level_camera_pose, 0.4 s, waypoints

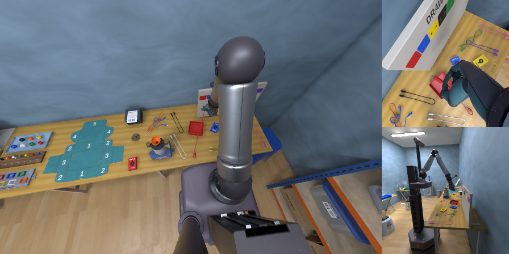R 89 678 534, -62 75 22, 78 57 26, 0, tips 18 37 106, 20 49 108, 6 45 62, -10 44 55, -22 42 50. Base. Camera 901, 0 86 51, 100 0 0
R522670383438575522578557526000t500500500i500500500m500500500r500500500l500500500 B500500500

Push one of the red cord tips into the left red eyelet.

R521669396435571528576555535000t504524483i506478479
